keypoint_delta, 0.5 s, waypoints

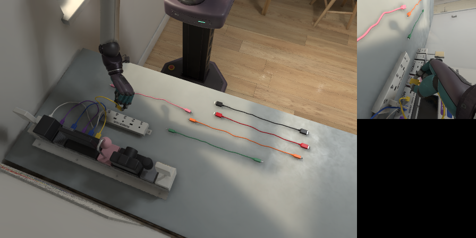R -256 914 489, -37 71 -60, 85 -1 -53, 5, tips 16 32 124, 16 59 125, 7 45 63, -10 43 56, -22 42 51. Base. Camera 1797, -1 90 43, 100 1 0

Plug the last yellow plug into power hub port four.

R453546501523484468518484479t501511497i501489496r500500500l500500499 B500500500
